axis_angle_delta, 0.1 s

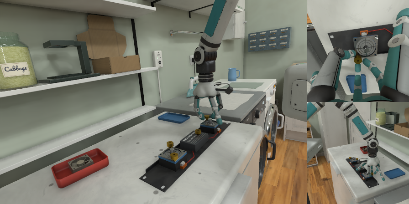R 580 76 55, 0 0 -100, 49 87 0, 28, tips 0 -22 147, 113 -37 129, 13 18 147, -13 18 146, -112 -36 129. Base. Camera -27 470 313, 94 -25 -24, -29 -95 -11

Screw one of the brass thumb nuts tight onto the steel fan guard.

position: 0.1 0.0 0.0; rotation: 0.00 0.00 1.00 26.0; gripper: 2.8; thumb: 0.0 0.0 0.0; index: 0.0 0.0 0.0; middle: 0.0 0.0 0.0; ring: 0.0 0.0 0.0; little: 0.0 0.0 0.0
base: 0.0 0.0 0.0
